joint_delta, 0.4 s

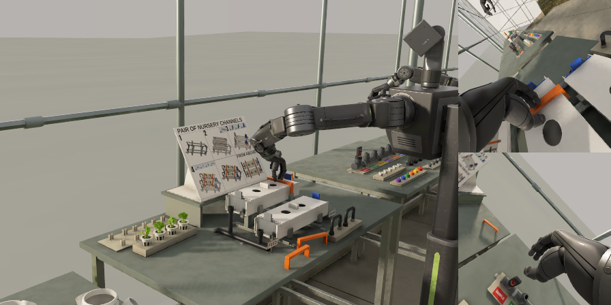R joints 113 82 -100 103 95 -57 2, 521 -381 1222, 13 5 -99, 93 34 14, 20, tips 12 23 105, 20 56 105, 5 56 105, -8 34 55, -18 33 49. L joints 84 67 -108 89 130 -52 -80, 475 304 984, 0 -3 -100, -17 99 -3, 19, tips 12 -23 104, 20 -54 104, 5 -55 104, -8 -34 56, -18 -33 50. Torso joints 836. Base. Camera -839 1624 1545, 75 -61 -24, -63 -78 2

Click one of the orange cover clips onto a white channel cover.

R502503501502501498499499t500500500m500500500r500500499l500500500 L514499501528471507542506t500499500i500495502m501495502r500500500l500500499 B500500500
